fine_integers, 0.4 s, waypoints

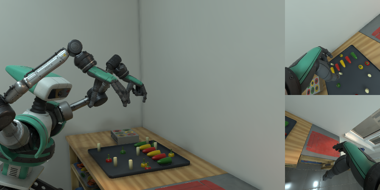R 459 -382 391, 0 0 -100, 100 0 0, 96, tips 15 -12 123, 21 106 124, 4 106 125, -13 107 122, -28 104 102. L 564 112 323, 0 0 -100, -96 -27 0, 42, tips 15 -7 124, 15 -85 125, 6 -44 74, -10 -40 66, -21 -39 60. Base. Camera 551 -1578 579, 3 99 -13, 100 -3 -3
45891,-38185,39143,-22214,-22212,-15,9600,1495,-1203,12306,2111,10564,12424,395,10632,12533,-1254,10668,12163,-2815,10435,10223,56359,11239,32273,-25038,18959,-22,4231,1514,-701,12429,1541,-8498,12519,613,-4367,7437,-1004,-3973,6620,-2136,-3855,6042,0,0,0

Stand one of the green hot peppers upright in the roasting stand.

45846,-38189,39158,-22216,-22217,-15,9600,1492,-1200,12307,2113,10562,12425,393,10631,12533,-1256,10666,12164,-2816,10434,10224,57135,16266,26987,-27795,14638,-37,2230,1508,-1556,12433,1534,-7573,12514,613,-4267,7437,-1004,-4073,6620,-2142,-3873,5920,-3,-2,-2
